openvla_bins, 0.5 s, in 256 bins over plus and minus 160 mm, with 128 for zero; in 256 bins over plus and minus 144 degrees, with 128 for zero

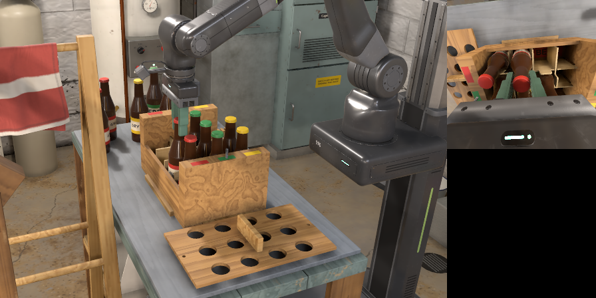R -103 -51 1299, -3 90 44, -42 -41 81, 29. Base. Camera 741, 3 -90 -44

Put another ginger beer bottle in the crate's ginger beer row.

128 141 134 128 128 128 111 128 128 128
